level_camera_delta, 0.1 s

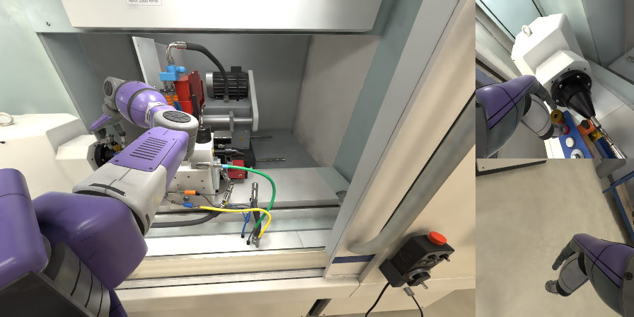R 328 815 -273, -32 88 -36, 90 40 16, 13, tips 14 27 125, 15 67 125, 6 43 74, -10 40 66. L -460 273 540, 1 100 0, 100 -1 0, 19, tips 15 -23 124, 15 -71 126, 6 -43 74, -10 -40 66. Base. Head 37 31. Camera 1455, 0 52 85, 100 0 0

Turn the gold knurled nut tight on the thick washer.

R500500500500500500499t500501500i500499499m500500500r500500500 L499501500500458500499t500500500i500500500m500500501r500500500
